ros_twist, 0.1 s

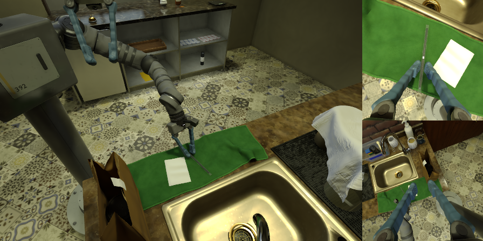R 525 14 503, 36 -39 -85, -74 -68 0, 31. L 655 200 21, 43 -17 -89, -37 -93 0, 11. Camera 889 -241 684, -38 62 -69, 86 51 -2

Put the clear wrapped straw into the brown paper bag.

right_twist: {linear: {x: 0.000, y: 0.000, z: 0.000}, angular: {x: 0.00, y: 0.00, z: 0.00}}
right_gripper: {position: 0.031}
left_twist: {linear: {x: 0.000, y: 0.000, z: 0.000}, angular: {x: 0.00, y: 0.00, z: 0.00}}
left_gripper: {position: 0.008}
